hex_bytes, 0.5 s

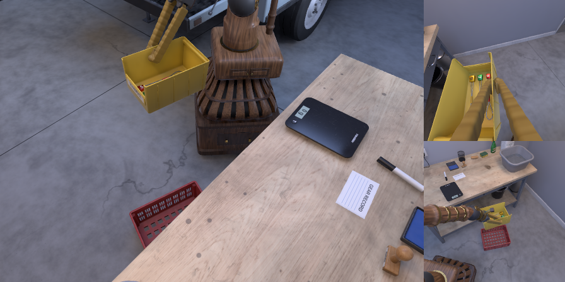R -190 569 823, -49 76 -42, -65 -1 76, 2. Camera 1587, 1 78 63, 100 -1 0

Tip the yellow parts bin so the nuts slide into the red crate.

3D1932BEE65A7519DCFFE
